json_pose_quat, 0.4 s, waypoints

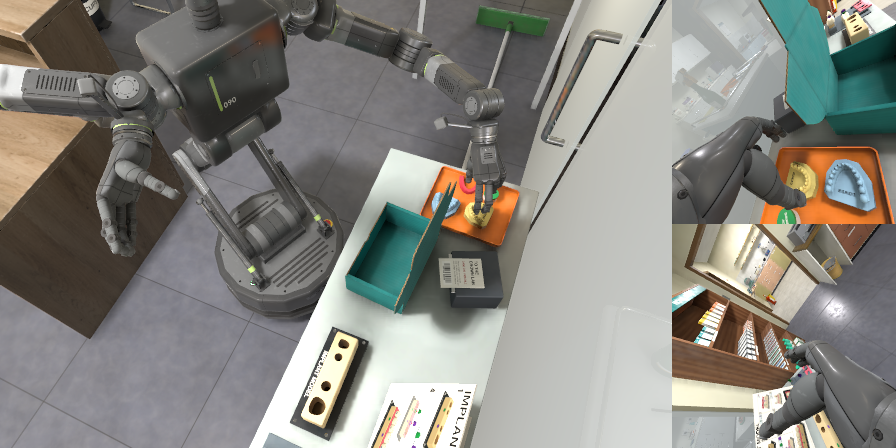R 404 -366 522, 99 -2 -10, -6 -93 -36, 96, tips 15 -12 123, 21 106 124, 4 106 125, -13 107 122, -28 104 102. L 591 294 111, 9 -9 -99, -81 57 -13, 86, tips 15 4 124, 24 -97 125, 6 -97 125, -10 -40 66, -21 -39 60. Base. Camera 900 -376 1135, -41 30 -86, 67 74 -5
{"right": {"position": [0.404, -0.366, 0.522], "rotation": [0.116, -0.726, 0.146, -0.661], "gripper": 0.096, "thumb": [0.015, -0.012, 0.123], "index": [0.021, 0.106, 0.124], "middle": [0.004, 0.106, 0.125], "ring": [-0.013, 0.107, 0.122], "little": [-0.028, 0.104, 0.102]}, "left": {"position": [0.591, 0.294, 0.111], "rotation": [0.020, -0.459, 0.886, -0.061], "gripper": 0.086, "thumb": [0.015, 0.004, 0.124], "index": [0.024, -0.097, 0.125], "middle": [0.006, -0.097, 0.125], "ring": [-0.010, -0.040, 0.066], "little": [-0.021, -0.039, 0.060]}, "base": [0.000, 0.000, 0.000]}

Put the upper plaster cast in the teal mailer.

{"right": {"rotation": [0.117, -0.726, 0.146, -0.662]}, "left": {"position": [0.615, 0.315, 0.060], "rotation": [0.094, -0.400, 0.912, 0.021], "thumb": [0.015, 0.003, 0.125], "ring": [-0.010, -0.041, 0.066], "little": [-0.021, -0.038, 0.060]}, "base": [0.000, 0.000, -0.001]}
